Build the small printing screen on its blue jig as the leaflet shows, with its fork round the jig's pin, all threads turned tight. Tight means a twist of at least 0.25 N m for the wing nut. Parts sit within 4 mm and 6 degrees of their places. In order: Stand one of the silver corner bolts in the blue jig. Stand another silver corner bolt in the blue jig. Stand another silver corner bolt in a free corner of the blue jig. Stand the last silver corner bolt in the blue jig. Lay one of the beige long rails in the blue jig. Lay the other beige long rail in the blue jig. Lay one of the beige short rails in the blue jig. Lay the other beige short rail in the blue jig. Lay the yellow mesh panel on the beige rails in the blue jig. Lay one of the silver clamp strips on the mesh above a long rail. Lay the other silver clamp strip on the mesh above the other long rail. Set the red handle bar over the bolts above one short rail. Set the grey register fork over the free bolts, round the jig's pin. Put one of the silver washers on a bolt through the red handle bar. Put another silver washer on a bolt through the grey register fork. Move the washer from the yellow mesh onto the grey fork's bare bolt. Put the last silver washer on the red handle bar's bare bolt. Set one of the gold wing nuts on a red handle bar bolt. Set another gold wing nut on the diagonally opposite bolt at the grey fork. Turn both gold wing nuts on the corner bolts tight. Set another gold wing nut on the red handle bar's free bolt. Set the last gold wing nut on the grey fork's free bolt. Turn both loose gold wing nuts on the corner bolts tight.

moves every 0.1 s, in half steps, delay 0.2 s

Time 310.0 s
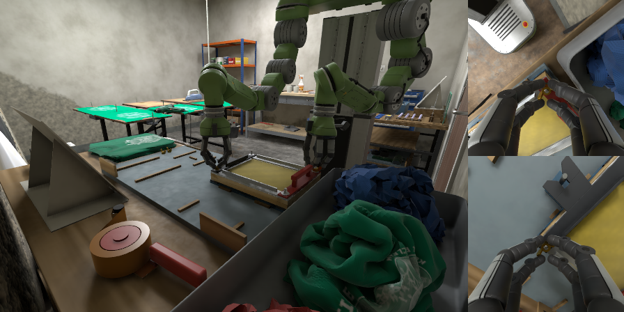C520 R486566422501600501600499506004t518491647i518510646m482510647r482491647e530521482 L564566418494600493518494402003t518510647i518491647m482490647r482509647e633521460

Lt500501500
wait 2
R500500500500550500500 L501500502496550495500
R500500500500600500500 L501500502492600493500
R501500502498620501500 L501498502491618491500
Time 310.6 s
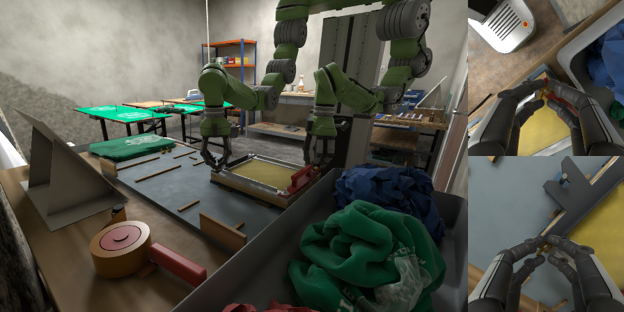C520 R486566422501600501600499502003t518491647i518510647m482510647r482490646e530521482 L564566418494600492514493401003t518510647i518491647m482490647r482509647e634521460

R501498502500604500500r500499501 L501498502494602492500t500501500
R501492502500522500500 L500492500499522498500
R501486502500434500500 L500484500504434507500m500500501
R503482501500390500500 L501480502507390510500t500499500
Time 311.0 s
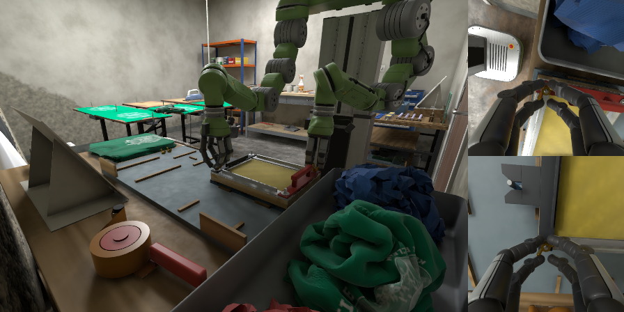C520 R486566422501600500575500434003t518491647i518510647m482510647r482490647e530522482 L564566418494600492444490418004t518510647i518491647m482490647r482509647e634518460

R503484501500380500500r500501500 L502482504509380509500m500501500
R504490503500380500500 L503488501509380509500
R501494502500380500500r500501499e501494502 L502496499509382509500e493512495
R501498502500380500500 L500500500509382509500
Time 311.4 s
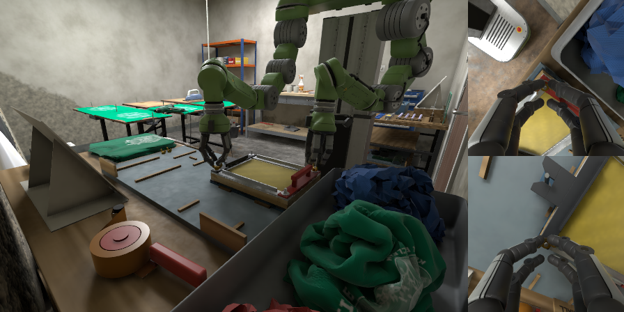C520 R486563422500600500600500507003t518491647i518510647m482510647r482490647e530520482 L564562418494599492520494402003t518510647i518491647m482490647r482509647e633521459

R501498502500380500500 L501500502507380510500
R503498501498380501500 L502500504507380510500
R503498501498380501500 L501498502509382509500
R501498502500380500500 L501498502509382509500
